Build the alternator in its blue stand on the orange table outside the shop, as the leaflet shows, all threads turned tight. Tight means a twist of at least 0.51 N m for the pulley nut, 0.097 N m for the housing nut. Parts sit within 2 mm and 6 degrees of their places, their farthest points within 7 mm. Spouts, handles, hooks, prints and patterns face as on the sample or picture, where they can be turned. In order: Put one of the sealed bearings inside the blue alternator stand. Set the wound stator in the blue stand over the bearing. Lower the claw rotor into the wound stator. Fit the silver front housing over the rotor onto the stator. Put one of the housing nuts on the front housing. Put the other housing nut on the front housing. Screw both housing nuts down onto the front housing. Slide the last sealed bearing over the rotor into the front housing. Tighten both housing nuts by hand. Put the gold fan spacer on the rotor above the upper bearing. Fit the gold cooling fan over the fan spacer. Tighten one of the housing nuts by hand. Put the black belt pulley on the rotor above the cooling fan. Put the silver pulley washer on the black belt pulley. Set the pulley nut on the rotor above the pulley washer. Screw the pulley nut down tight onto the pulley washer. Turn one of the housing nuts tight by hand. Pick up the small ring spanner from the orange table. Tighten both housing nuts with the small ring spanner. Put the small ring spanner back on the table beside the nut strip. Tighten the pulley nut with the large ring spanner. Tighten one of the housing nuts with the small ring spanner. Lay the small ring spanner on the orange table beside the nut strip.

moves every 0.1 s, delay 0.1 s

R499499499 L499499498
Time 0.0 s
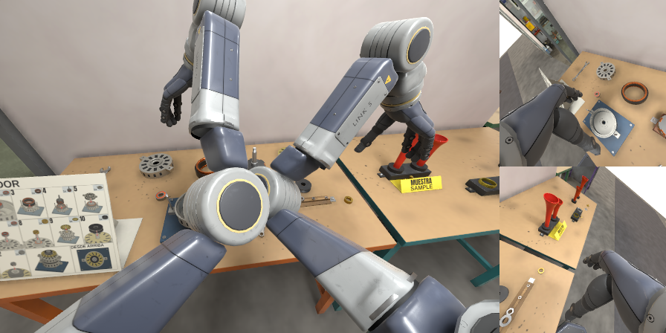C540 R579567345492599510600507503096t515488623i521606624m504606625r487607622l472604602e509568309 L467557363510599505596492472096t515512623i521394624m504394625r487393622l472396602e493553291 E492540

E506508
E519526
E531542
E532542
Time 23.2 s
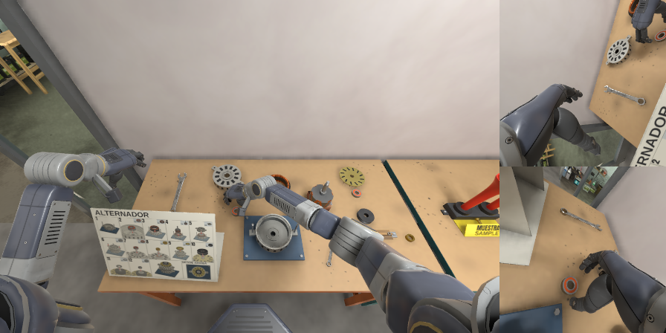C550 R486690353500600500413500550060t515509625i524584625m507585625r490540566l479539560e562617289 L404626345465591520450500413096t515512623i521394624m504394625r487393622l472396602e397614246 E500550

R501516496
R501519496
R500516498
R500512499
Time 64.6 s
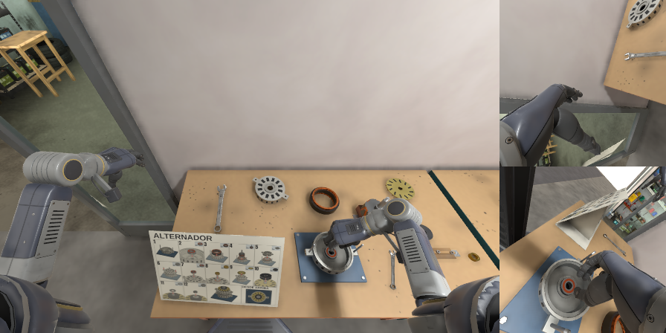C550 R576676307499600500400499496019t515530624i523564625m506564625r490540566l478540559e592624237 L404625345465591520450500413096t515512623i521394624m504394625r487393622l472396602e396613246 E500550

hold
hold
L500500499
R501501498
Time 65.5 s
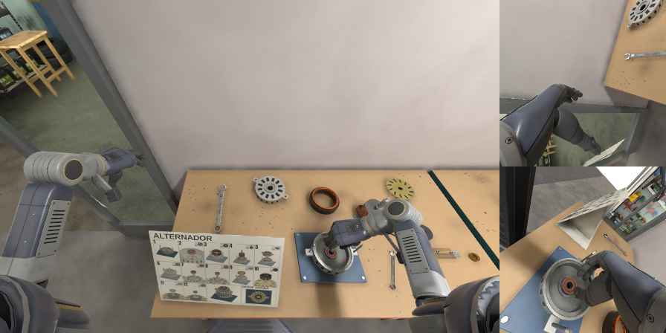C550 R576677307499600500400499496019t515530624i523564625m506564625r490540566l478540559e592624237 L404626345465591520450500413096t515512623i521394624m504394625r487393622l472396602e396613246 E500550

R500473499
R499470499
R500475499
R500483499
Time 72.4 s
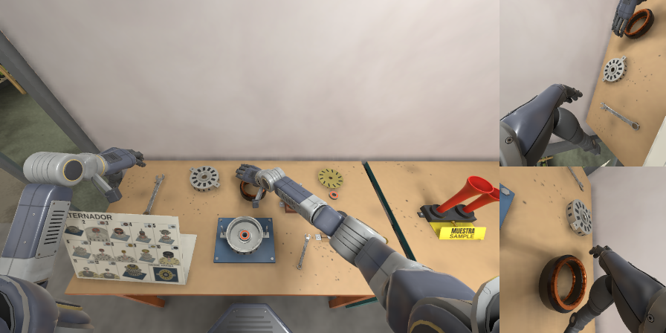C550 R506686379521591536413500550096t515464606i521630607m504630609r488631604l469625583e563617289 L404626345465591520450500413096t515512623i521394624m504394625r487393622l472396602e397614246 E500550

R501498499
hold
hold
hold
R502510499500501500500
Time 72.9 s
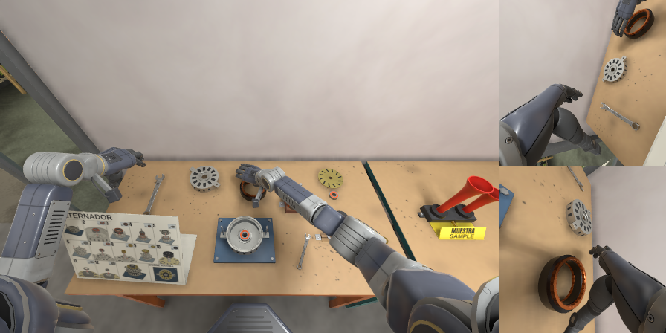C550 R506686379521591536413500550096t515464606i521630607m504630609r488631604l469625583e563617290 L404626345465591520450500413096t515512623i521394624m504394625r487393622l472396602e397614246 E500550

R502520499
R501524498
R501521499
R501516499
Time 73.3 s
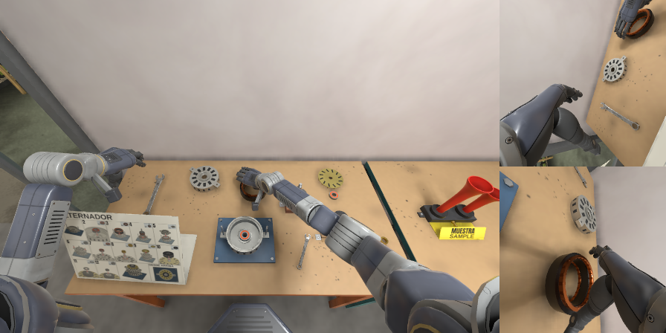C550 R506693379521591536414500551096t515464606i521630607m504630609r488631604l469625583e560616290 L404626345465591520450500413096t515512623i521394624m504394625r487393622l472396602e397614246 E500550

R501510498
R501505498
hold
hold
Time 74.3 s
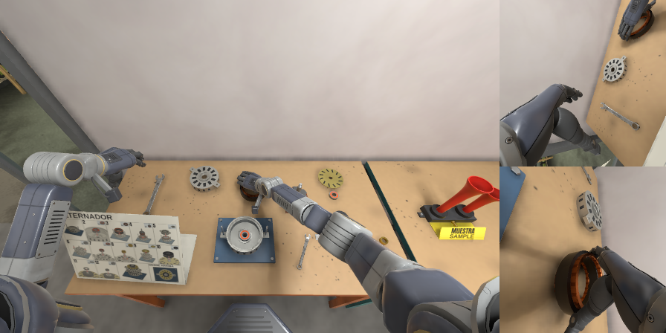C550 R506698380521591536414500551096t515463606i521626610m504627612r488627608l470622587e556616292 L404626345465591520450500413096t515512623i521394624m504394625r487393622l472396602e397614246 E500550

Ri500496504m500495504r500495504l501495505 L501499499
Ri500501500m500495504r500495504l501496504
Ri500501499m500495504r500495504l500496504
Rm500495504r500495504l500496504
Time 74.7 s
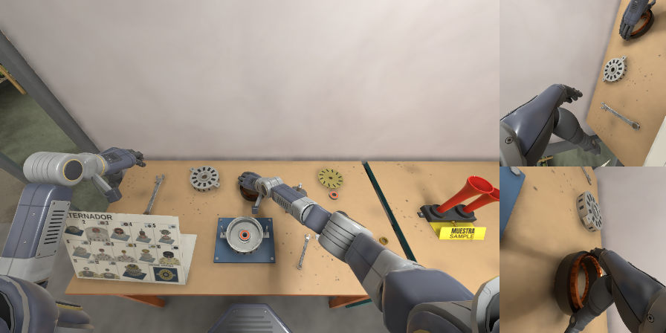C550 R506698380521591536414500551096t515463606i521624613m504621616r488621613l472616593e556616292 L404626345465591520450500413096t515512623i521394624m504394625r487393622l472396602e397614246 E500550

Rt500505504i500494504m500498500
Rt501516511i500487507m500494500
Rt501528515i499480508m500490501
Rt501528514i499480507m500489502r500499500
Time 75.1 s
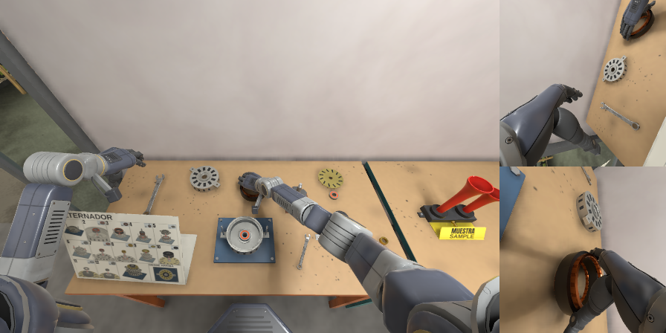C550 R506698380521591536414500551096t515466609i521622614m504619618r488616617l472612596e556616292 L404626345465591520450500413096t515512623i521394624m504394625r487393622l472396602e397614246 E500550

Rt501524511i499482507m500487503r500497501l500498501
Rt501521509i499482507m500486503r500492503
Rm500486504
Ri500482507m500486503r500493503
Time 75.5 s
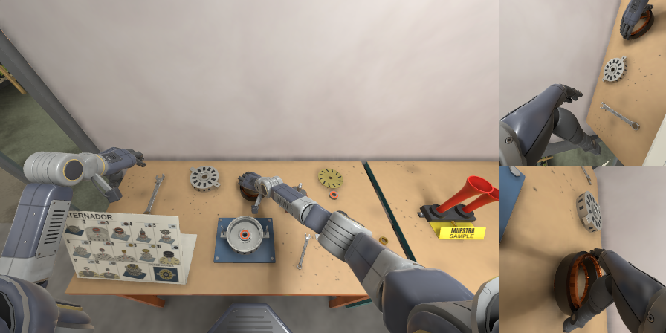C550 R506698380521591536414500551096t516477616i521619615m504618618r488615617l472610598e556616292 L404626345465591520450500413096t515512623i521394624m504394625r487393622l472396602e397614246 E500550

Rt499517507i500482507r500493502
hold
Rt499518506i499482506m500487502r501494502
hold
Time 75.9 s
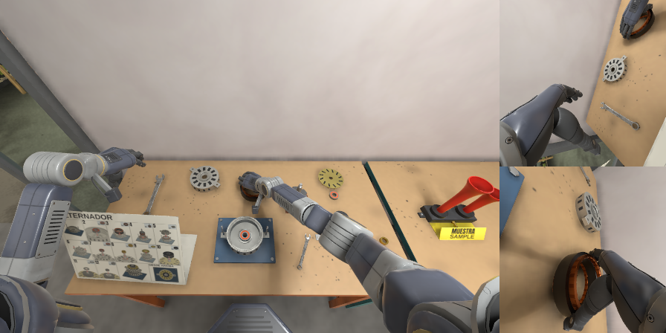C550 R506698380520591536414499550096t515477617i521616616m504615619r487611618l472610598e557616291 L404626345465591520450500413096t515512623i521394624m504394625r487393622l472396602e397614246 E500550

Rt498520507i500481507m501486503r501494502
hold
R502498497
R502495497t497520506i500481506r501496502
R502490498
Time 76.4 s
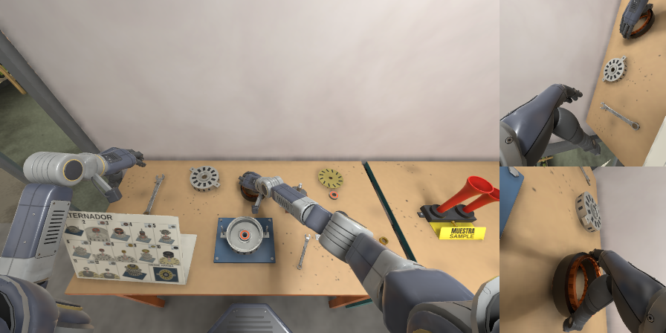C550 R506698380521591536414500551096t515476617i521616617m504614620r488610619l472610598e557616291 L404626345465591520450500413096t515512623i521394624m504394625r487393622l472396602e397614246 E500550

R501485499i499481506r500498501
R500479499m500486502r500499500
R498476500t500531509m499491501r499503498
R498480501
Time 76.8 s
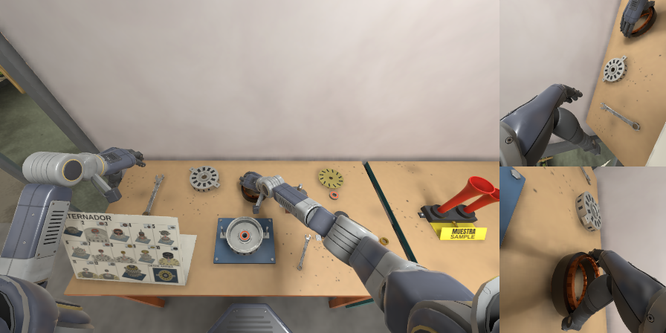C550 R507695378522591535414501551096t518477617i522615617m505614620r488610620l472610598e560617288 L404626344465591520450500413096t515512623i521394624m504394625r487393622l472396602e397613244 E500550

R498482499r500500499
Rt496531508m499490501r500495502
Rt496531508r500496501
R500492497
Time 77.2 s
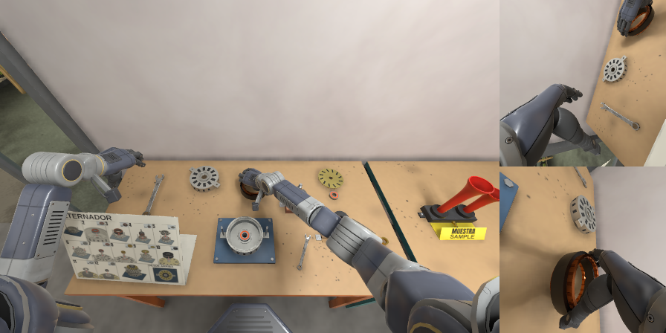C550 R506691379521591536414500551096t522478618i522616617m505615620r487611618l472610598e561617288 L404626344465591520450500413096t515512623i521394624m504394625r487393622l472396602e397613245 E500550

R498483494500501501500t496530508r500497501e504500502
R498472491500503501500e509502497
R497465488500504500500e508504494
R497463486500505500500e506505492
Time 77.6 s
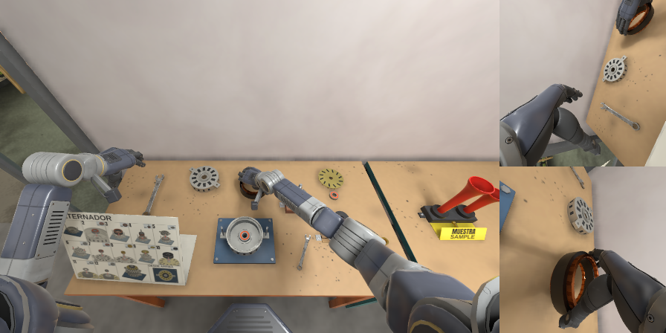C550 R506686377522591535415500553096t523478618i522616617m505615620r487610619l472610598e563618287 L404626344465591520450500413096t515512623i521394624m504394625r487393622l472396602e397613244 E500550

R495464482501505501500e505507490
R494469477501506501500e504508488
R493475470500507500500
R493480466500509500500
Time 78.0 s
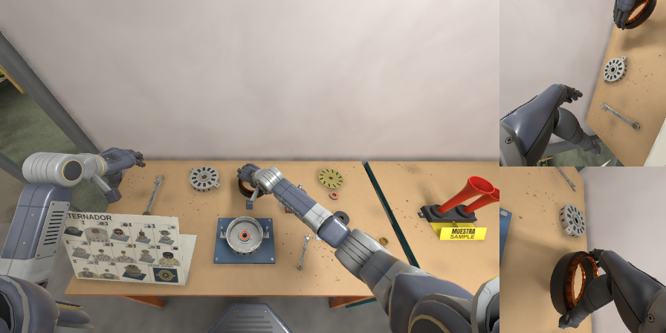C550 R504675370525591533420500560096t523478618i522616617m505615620r487610619l472610598e566622281 L404626344465591520450500413096t515512623i521394624m504394625r487393622l472396602e397614245 E500550

R492485463500510500500
R493488462500509500500
R493489462500508500500
R493491462500508500500
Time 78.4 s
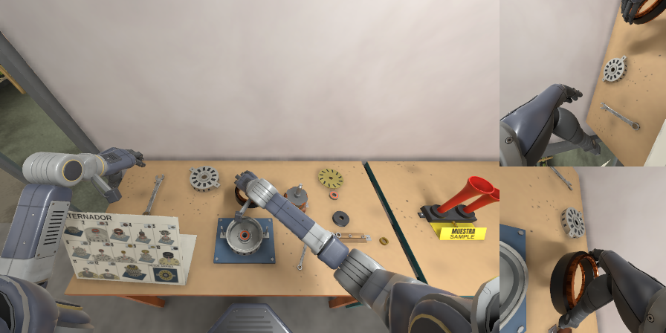C550 R502671356530591529429501570096t523478618i522616617m505615620r487610619l472610598e564628271 L404626344465591520450500413096t515512623i521394624m504394625r487393622l472396602e397614245 E500550

R492491463501508501500
R493492462501508500500
R494491462500508500500
R493492462500508500500
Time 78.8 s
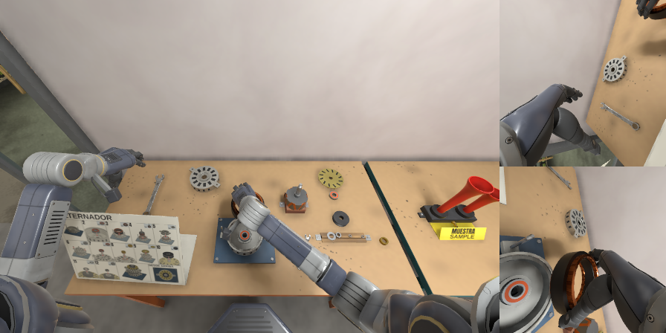C550 R500670340533591526438500579096t524478618i522616617m505615620r487610619l472610598e562632260 L404626345465591520450500413096t515512623i521394624m504394625r487393622l472396602e397614245 E500550

R493493464500508500500
R494495467500508500500
R497501477500506500500
R499507487
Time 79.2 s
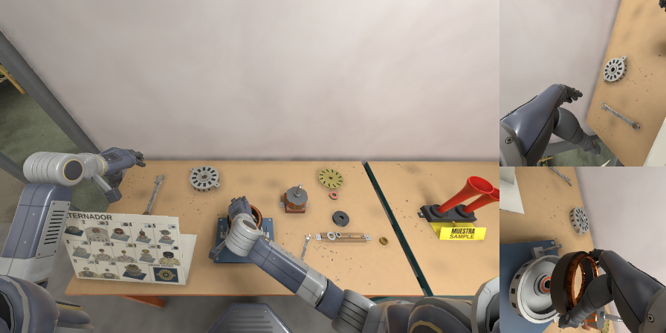C550 R497670326536591521449500586096t524478618i522616617m505615620r487610619l472610598e559634253 L404626345465591520450500413096t515512623i521394624m504394625r487393622l472396602e397614245 E500550

R500511494
R500510497
R500504498
hold
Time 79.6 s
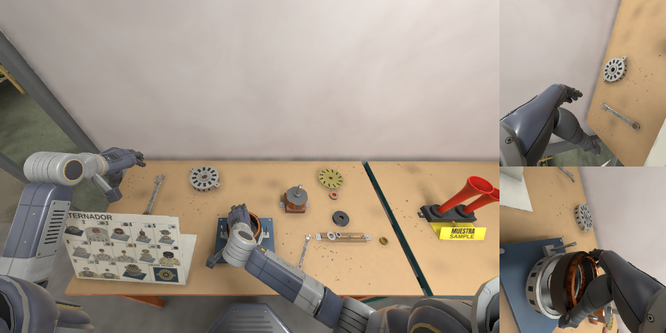C550 R497676322537591520451501587096t524478618i522616617m505614620r487610619l472610598e559634249 L404626345465591520450500413096t515512623i521394624m504394625r487393622l472396602e397613246 E500550

hold
R500494498
hold
R501496497501500498500
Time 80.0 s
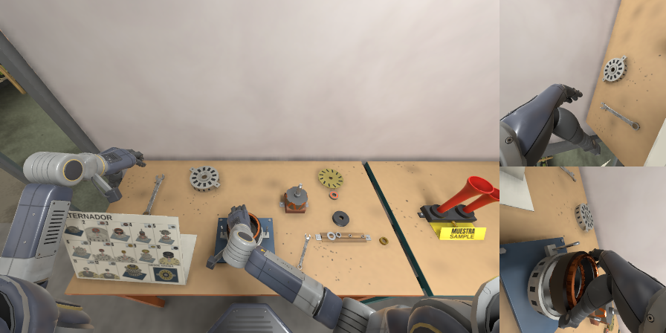C550 R497677322537591520451501587096t524478618i522616617m505614620r487609619l472610598e559634249 L404626345465591520450500413096t515512623i521394624m504394625r487393622l472396602e397614245 E500550

R501498497502500496500
R501502497501500496500
R501504497
R500503497
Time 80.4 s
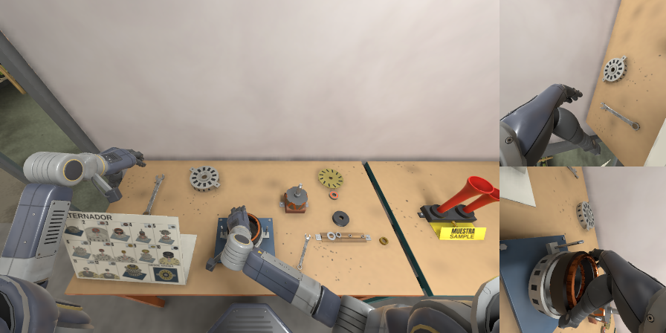C550 R497679322541589521451502587096t524478618i522616617m505614620r487609619l472610598e559634251 L404626345465591520450500413096t515512623i521394624m504394625r487393622l472396602e397614245 E500550

R500502498
R500501499
R501502498
hold
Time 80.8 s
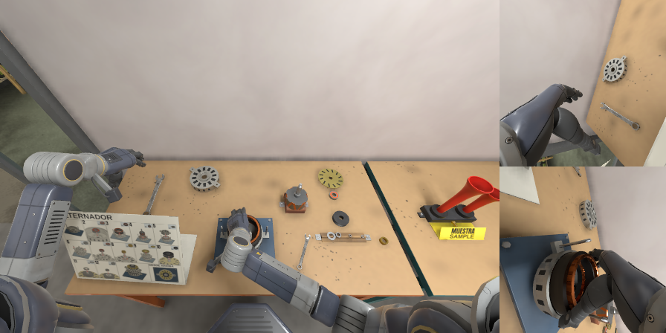C550 R497682322541589522451502587096t524478618i522616617m505614620r487610619l472610598e559634251 L404626345465591520450500413096t515512623i521394624m504394625r487393622l472396602e397614246 E500550

hold
R500498499
hold
hold
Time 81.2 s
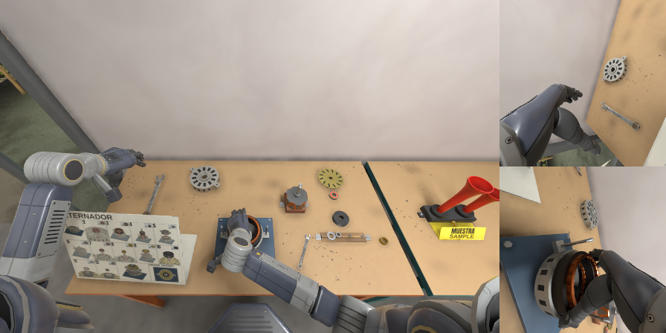C550 R497683322541589521451502587096t523478618i522616617m504614620r487610619l472610598e559634251 L404626345465591520450500413096t515512623i521394624m504394625r487393622l472396602e397614246 E500550

R501499498
R501501498
R501503497
R502505497
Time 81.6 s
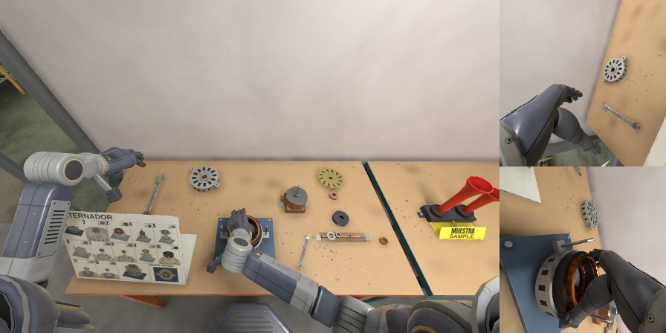C550 R497683322541589522451502587096t523477618i521616617m504614620r487610619l472610598e559634251 L404626345465591520450500413096t515512623i521394624m504394625r487393622l472396602e397614246 E500550

R502508497
R503510496
R503512496t500530508i501481506
R504514496
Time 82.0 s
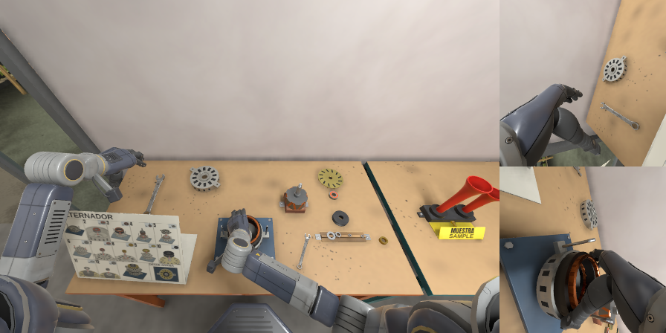C550 R497684323540589522451501587096t519477618i520616617m503615620r486610619l472610598e559634252 L404626345465591521450500413096t515512623i521394624m504394625r487393622l472396602e397614247 E500550

R504514496t499530508i500481506
hold
hold
hold
R505512498t500519507i501491504m501495501r501498501
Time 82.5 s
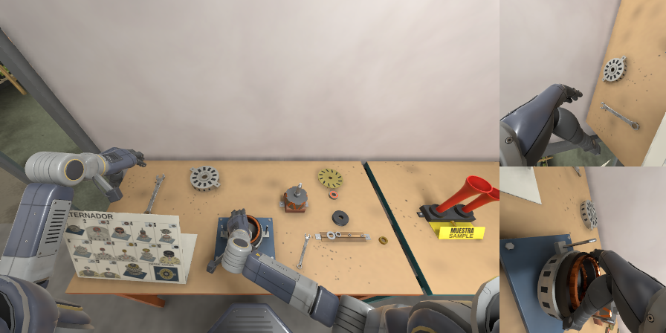C550 R496684323540589522451500587096t516478618i519616617m502615619r486610619l472610597e559634252 L404626346465591521450500413096t515512623i521394624m504394625r487393622l472396602e397614247 E500550

R505507499t501500500i500500501m500500501r500499500
R504501500t501499499i500501499m500501499r500501499l500502499
R503497501t506497498i500501498m500502498r500503498l500503498
R502495501500500499500t500496498i500502498m500503497r500504497l500504497
